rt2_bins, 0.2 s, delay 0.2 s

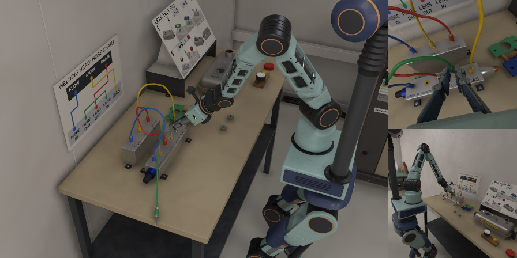R 553 49 121, 70 0 -71, -2 -100 -1, 13. Base. Camera -39 1266 1204, 30 -72 -63, -92 -39 0

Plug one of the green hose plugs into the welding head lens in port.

0 128 128 128 128 128 128 255 128 128 128
